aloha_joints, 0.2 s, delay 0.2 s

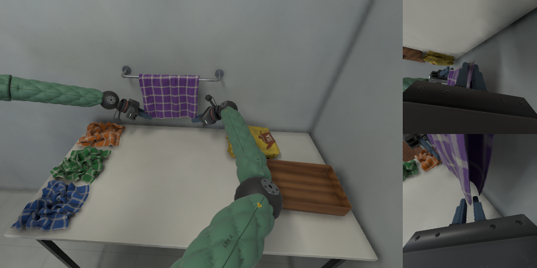R joints 69 11 -72 48 -60 59 -78, 1016 116 125, 0 84 -54, 100 5 7, 16. L joints 87 58 -109 92 117 -16 -38, 917 337 128, 58 -57 -59, 73 69 5, 12. Torso joints 708. Base. Camera 264 -315 745, 68 36 -64, 48 -88 2
[1.517, 1.017, -1.909, 1.608, 2.036, -0.278, -0.667, 0.11, 1.207, 0.200, -1.258, 0.844, -1.051, 1.029, -1.368, 0.14, 0.708, 0.000, 0.000, 0.000]

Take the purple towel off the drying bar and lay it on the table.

[1.512, 1.019, -1.903, 1.608, 2.040, -0.280, -0.673, 0.00, 1.208, 0.199, -1.258, 0.841, -1.050, 1.032, -1.369, 0.07, 0.708, 0.000, 0.000, 0.000]
